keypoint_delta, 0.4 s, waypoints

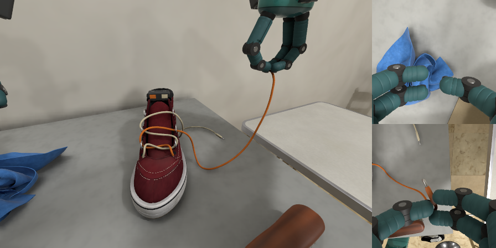R 154 70 314, 0 100 0, 93 0 38, 0, tips 0 -9 130, 12 7 132, -12 2 129. L -257 97 194, -2 99 16, 62 14 -77, 11, tips 0 14 129, 12 -14 131, -12 -13 131. Base. Head -12 30. Camera 1059, 0 50 86, 100 0 0

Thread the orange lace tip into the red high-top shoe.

R406519477507500507506499509t500505497i500495497m500499500 L500500500t500500500i500500500m500500500 B500500500
